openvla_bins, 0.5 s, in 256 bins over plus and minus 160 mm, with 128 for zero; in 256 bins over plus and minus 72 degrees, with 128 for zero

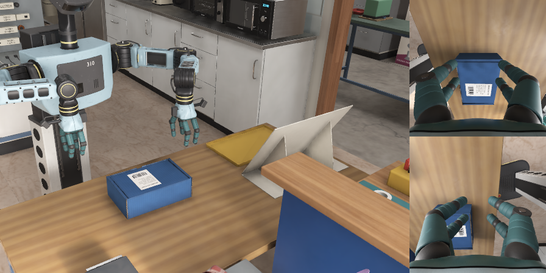R -435 43 1403, -3 89 46, -56 -40 73, 35, tips 19 -25 131, 19 25 131, -19 25 131, -19 -26 131. L -73 1 1510, -3 90 44, 55 38 -74, 69, tips 19 43 131, 19 -43 131, -19 -43 131, -19 43 131. Base. Camera 890, 3 -89 -45

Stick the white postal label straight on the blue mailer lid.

128 128 129 128 128 128 79 128 128 128 128 128 128 128 128 128 128 128 128 131 127 128 128 128 128 158 128 128 128 128 128 128 128 128 128 128 128 128 128 128 128
